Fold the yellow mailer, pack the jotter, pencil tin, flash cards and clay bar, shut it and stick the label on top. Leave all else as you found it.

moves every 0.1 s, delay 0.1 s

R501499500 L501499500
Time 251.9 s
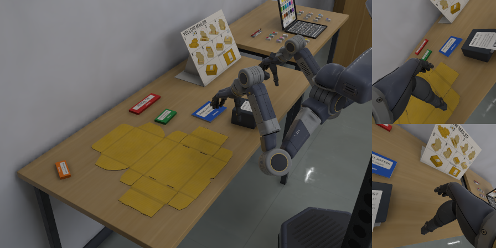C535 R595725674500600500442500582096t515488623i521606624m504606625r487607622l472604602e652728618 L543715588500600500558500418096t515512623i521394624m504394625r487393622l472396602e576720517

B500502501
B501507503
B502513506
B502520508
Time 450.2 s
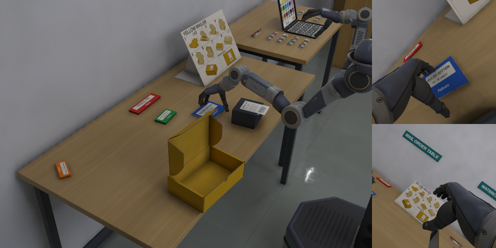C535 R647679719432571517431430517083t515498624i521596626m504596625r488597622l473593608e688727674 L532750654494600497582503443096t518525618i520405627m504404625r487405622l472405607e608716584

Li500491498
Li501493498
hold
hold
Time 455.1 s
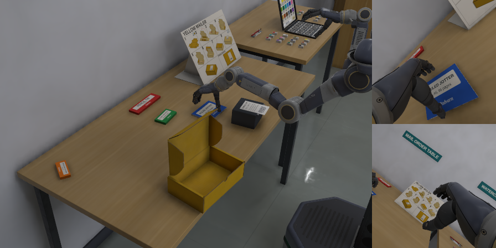C535 R647679719432571517431430517083t515498624i521596626m504596625r488597622l473593608e688727674 L525751659490599502582509443096t509523618i521404625m504404625r487406622l472405607e605712587

Lt510507497
hold
hold
hold
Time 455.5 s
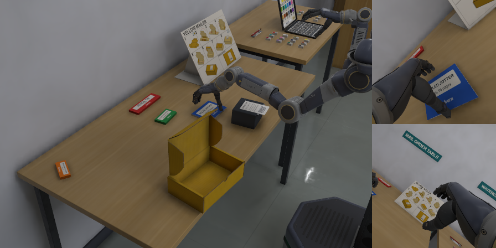C535 R647679719432571517431430517083t515498624i521596626m504596625r488597622l473593608e688727674 L525751659490600502582509443096t521526617i521404625m504404625r487406622l472405607e605712587

L502502498501500498500
L502506497502500497500
L502508498
L501506499
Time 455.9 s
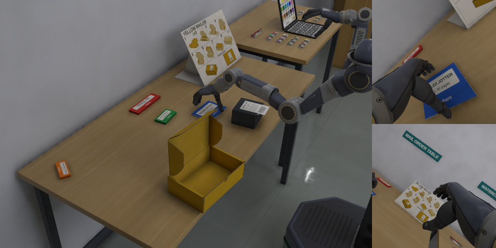C535 R647679719432571517431430517083t515498624i521596626m504596625r488597622l473593608e688727674 L526753659493600503582508443096t521527617i521404625m504404625r487406622l472405607e605712586

L501503499
hold
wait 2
Lt495502499i500499500m500499500r500495500l500497499
hold
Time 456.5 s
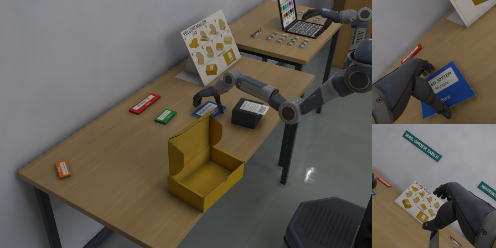C535 R647679719432571517431430517083t515498624i521596626m504596625r488597622l473593608e688727674 L526755659493600504582508443096t521527617i521404625m504404625r487406622l472405607e606713586

Lt496503498
hold
hold
hold
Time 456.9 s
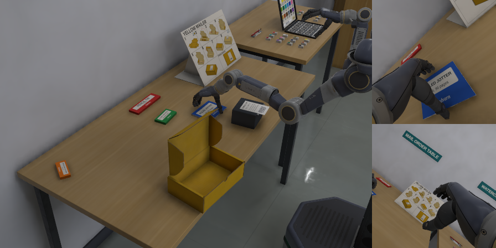C535 R647679719432571517431430517083t515498624i521596626m504596625r488597622l473593608e688727674 L526755659493600504582508443096t517528616i521403625m504403625r487401622l472403606e606713586

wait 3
L501503499
L502507499
L502508499
L501507499
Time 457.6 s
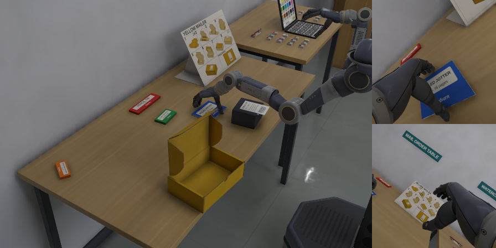C535 R647679719432571517431430517083t515498624i521596626m504596625r488597622l473593608e688727674 L526756659493600504582508443096t516529615i521403625m504403625r487401622l472403606e606713586

L501505498
hold
hold
L500500499
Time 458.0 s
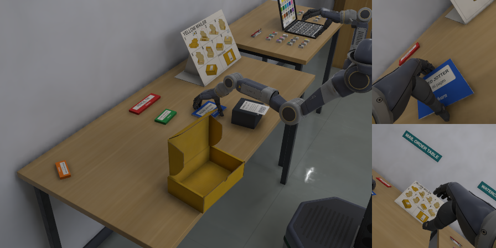C535 R647679719432571517431430517083t515498624i521596626m504596625r488597622l473593608e688727674 L526758659493600504582508443096t516529615i521403625m504403625r487401622l472403606e606713586

Lm499500500
Lt501497502i500504500
Lt500487506i500510501
Lt496485506i501510501m500509500
Lt494485506i501510501m500510500
Lt495487505i502510500
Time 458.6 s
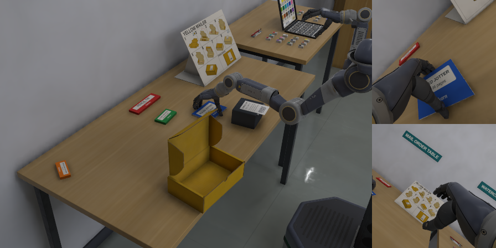C535 R648679719432571517431430517083t515498624i521596626m504596625r488597622l473593608e688727674 L526758659493600503582508443096t515525617i522408626m504407625r487401622l472403606e606713586

Li501510501m500509500
Lt499488505m499509500
Lt500490504
Lt501490504
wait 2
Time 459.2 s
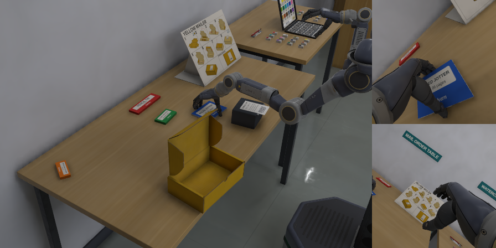C535 R647679719432571517431430517083t515498624i521596626m504596625r488597622l473593608e688727674 L526758659493600503582508443096t513524618i523408626m503407626r487401622l472403606e606713586

hold
L501500499
L501498499
L501496499
L500493499
L500490499
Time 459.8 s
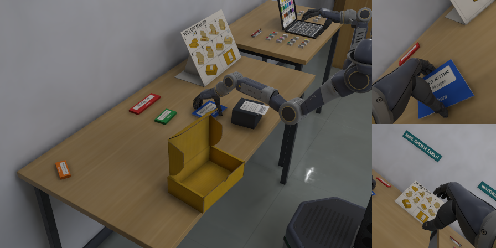C535 R647679719432571517431430517083t515498624i521596626m504596625r488597622l473593608e688727674 L526757659493600503582508443096t514524618i523408626m503407626r487401622l472403606e606713586

L501487499
L501484499
L500482499
L500483500
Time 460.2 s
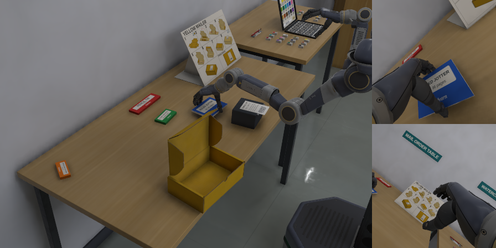C535 R647679719432571517431430517083t515498624i521596626m504596625r488597622l473593608e688727674 L526752659493600504582508443096t514524618i523408626m503407626r487401622l472403606e606713586

L501490500
L501496499
hold
hold
L501487492
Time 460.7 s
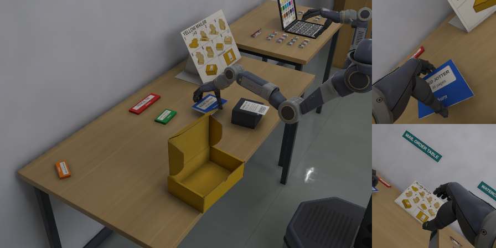C535 R647679719432571517431430517083t515498624i521596626m504596625r488597622l473593608e688727674 L526748659493600504582508443096t514524618i523408626m503407626r487401622l472403606e605712586

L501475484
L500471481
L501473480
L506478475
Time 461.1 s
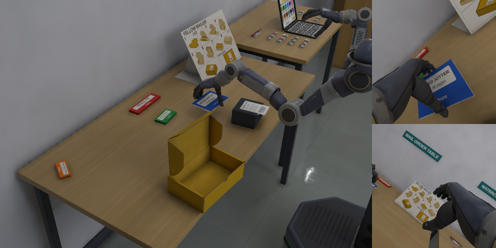C535 R647679719432571517431430517083t515498624i521596626m504596625r488597622l473593608e688727674 L526740654493600504582508443096t515524618i523408626m503407626r487401622l472403606e605713584

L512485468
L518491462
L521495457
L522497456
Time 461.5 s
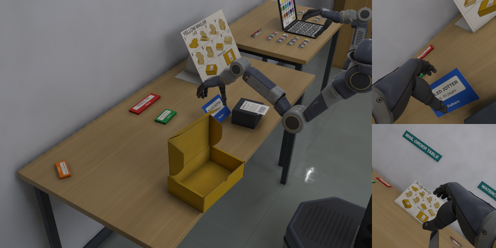C535 R647679719432571517431430517083t515498624i521596626m504596625r488597622l473593608e688727674 L531733640492600504582509443085t514515622i523416627m503414625r487401622l472403606e609719577

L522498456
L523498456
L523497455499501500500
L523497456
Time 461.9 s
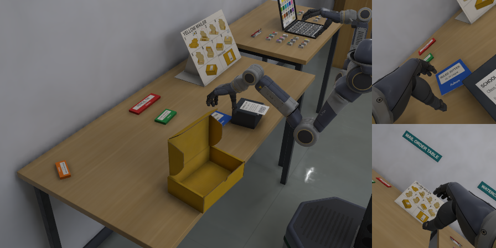C535 R647679719432571517431430517083t515498624i521596626m504596625r488597622l473593608e688727674 L541731621492600504582509443082t514513622i523417627m503416625r487401622l472403606e619726568

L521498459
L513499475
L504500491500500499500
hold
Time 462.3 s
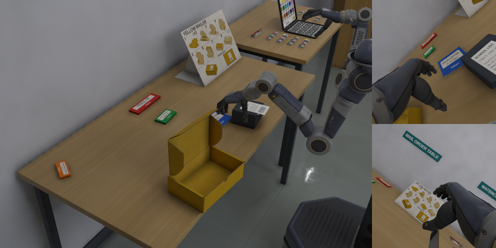C535 R648679719432571517431430517083t515498624i521596626m504596625r488597622l473593608e688727674 L550730605492600504581509443082t514513622i523417627m503416625r487401622l472403606e628730563

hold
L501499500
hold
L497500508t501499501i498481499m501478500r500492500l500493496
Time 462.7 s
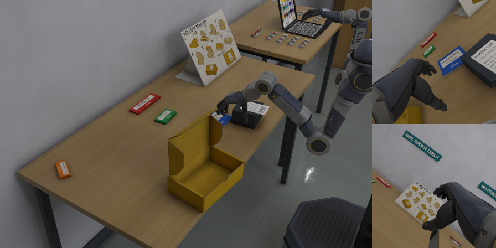C535 R647679719432571517431430517083t515498624i521596626m504596625r488597622l473593608e688727674 L550730605493600504582508443082t514513622i523417627m503416625r487401622l472403606e628730563

L489503523499500498500t501508496i498469493m501474497r500484495l500488493
L484504534498501497500t501513493i498470489m501469490r501480490l499480486
L483504537499501498500t502518488i499474484m501479488r501481488l497479483e475488511
L484504536499500498500t500514489
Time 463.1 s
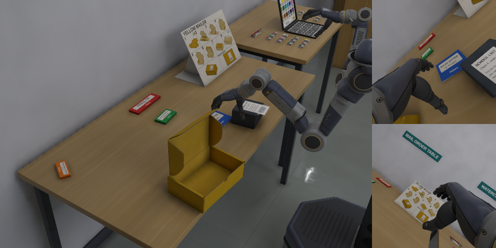C535 R647679719432571517431430517083t515498624i521596626m504596625r488597622l473593608e688727674 L545732614495600502581505442096t515521619i521390621m503390622r487386617l473392600e621728566

L485504535499500498500t498508493i500490492m500490493r500491493
L486505534499500498500i500496497l499496495
L486507531499500498500t499501499
L490513522t501500499
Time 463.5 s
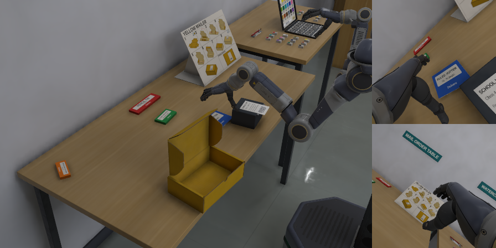C535 R647679719432571517431430517083t515498624i521596626m504596625r488597622l473593608e688727673 L537734632500600499581500442096t514534609i521373609m504373611r488372607l470379588e609720574

L496522509
L500528500t501500500
L501530498
L501524499
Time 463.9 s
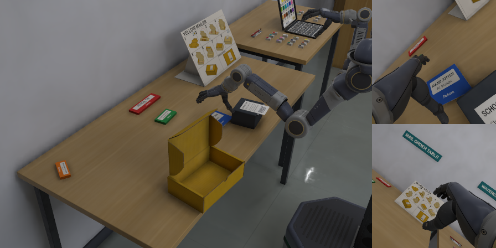C535 R647679719432571517431430517083t515498624i521596626m504596625r488597622l473593608e688727673 L535743636500600499581499442096t515534608i521372609m504372611r488371606l471379588e611721574

L501510499
hold
hold
hold
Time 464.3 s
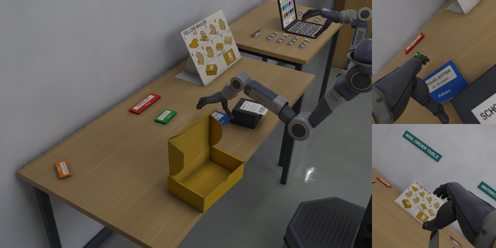C535 R647679719432571517431430517083t515498624i521596626m504596625r488597622l473593608e688727673 L535749636500600500581500442096t515534609i521372609m504372611r488371606l471379588e613722573

Lt504496505
Lt505488510
Lt505485511
Lt504485509
Lt499489505
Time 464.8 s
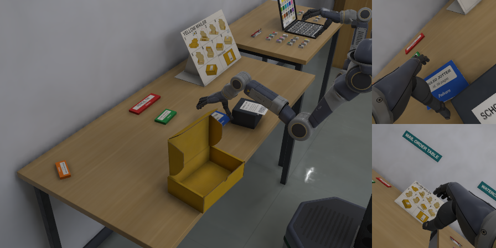C535 R647679719432571517431430517083t515498624i521596626m504596625r488597622l473593608e688727673 L535749636500600500581500442096t520524618i521372609m504372611r488371606l471379588e613722573

Lt494493503
hold
hold
hold
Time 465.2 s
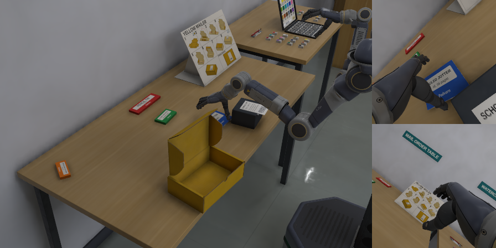C535 R647679719432571517431430517083t515498624i521596626m504596625r488597622l473593608e688727673 L535749636500600500581500442096t516512623i521372609m504372611r488371606l471379588e613722573

L500507500
L499514500
L499516499
L500514499
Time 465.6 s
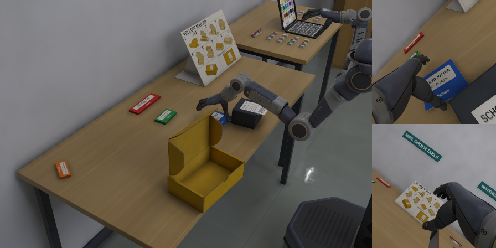C535 R647679719432571517431430517083t515498624i521596626m504596625r488597622l473593608e688727673 L535752636500600500581500442096t515512623i521372609m504372611r488371606l471379588e613723573

L501511499
L501508499
L500504499
hold
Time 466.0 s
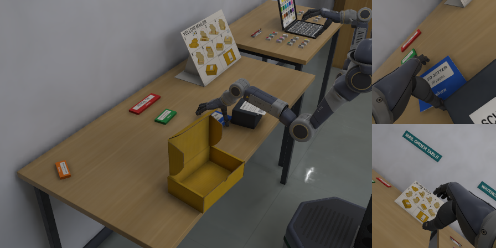C535 R647679719432571517431430517083t515498624i521596626m504596625r488597622l473593608e688727673 L535758636500600499581500442096t515512623i521372609m504372611r488371606l470379588e615723573

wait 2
Lt502499500i502503503m500503504r498503504l496505506
Lt502500500m500504504l498506507
Lt502502500i501503504m500505504l499506506
Lt502504499i500503503m500507504r500503503l502506505
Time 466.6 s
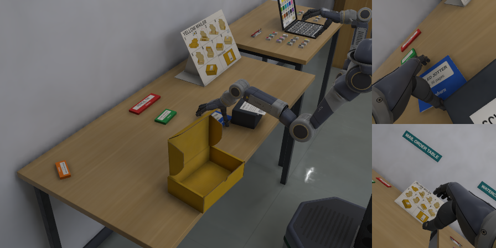C535 R647679719432571517431430517083t515498624i521596626m504596625r488597622l473593608e688727673 L534758636500600499581500442096t516512623i523374611m504374614r486373609l468384593e615723573

Li500505504m500507504r500503503
Lt499501499i500507504m500507503r500503503l501505504
Lt497498501i500507504m500507503r500504503
Lt497497501i499507504m500507503r501504503
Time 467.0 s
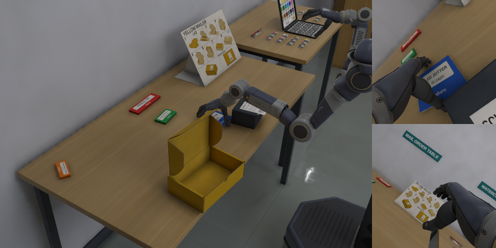C535 R647679719432571517431430517083t515498624i521596626m504596625r488597622l473593608e688727673 L534758636500600500581500442096t518516622i523380616m504383618r486376613l470390598e615723573

Li499507503m500506503r501505503
Li499507503m500506502r501505503
Lt500498501i500507503m500507502r500505503
Lt500497501i500506503m500507502r500505503
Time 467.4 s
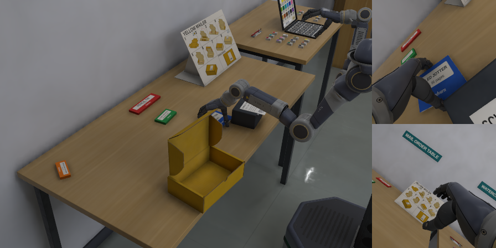C535 R647679719432571517431430517083t515498624i521596626m504596625r488597622l473593608e688727673 L534758636500600500581500442096t515513623i522390621m504391622r487383617l470392600e615723573

Lt500496501i500507502m500506502r500505503
Lt500492502i500506502m500505502
Lt496493501i500510502m500510501
Lt491493500i501510502
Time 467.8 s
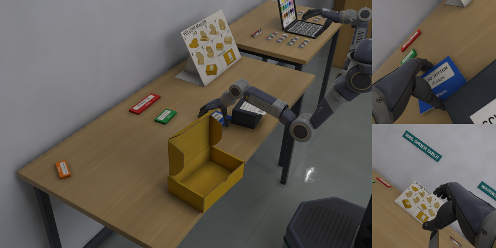C535 R647679719432571517431430517083t515498624i521596626m504596625r488597622l473593608e688727673 L534758636500600500581500442096t515512623i522395623m504395623r487388620l470392600e615723573

hold
Lt494490502i501507502m500507501
Lt497490502
hold
